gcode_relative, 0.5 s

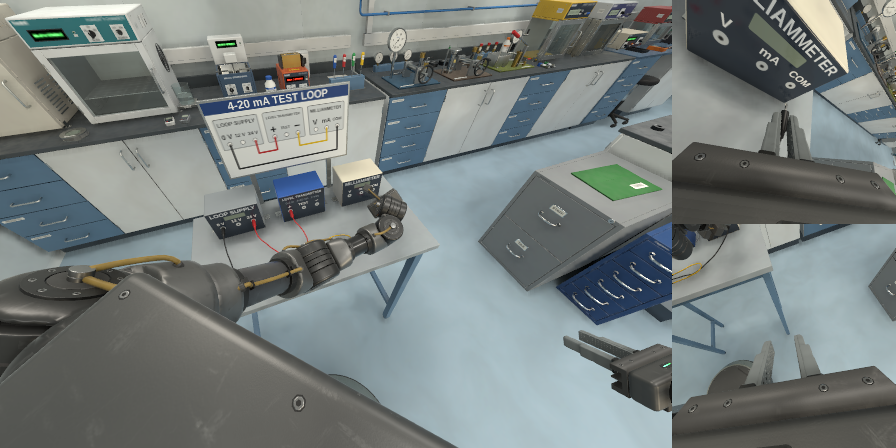R 429 -362 167, 54 46 -71, 64 -76 0, 30. L 773 145 62, 76 31 -57, 62 -61 50, 10. Head 25 49. Camera 120 32 659, 59 27 -76, 42 -91 0

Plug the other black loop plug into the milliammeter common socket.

T2 G91 G1 X23.2 Y21.5 Z0.7 A0.0 B0.0 C0.0 S0.2
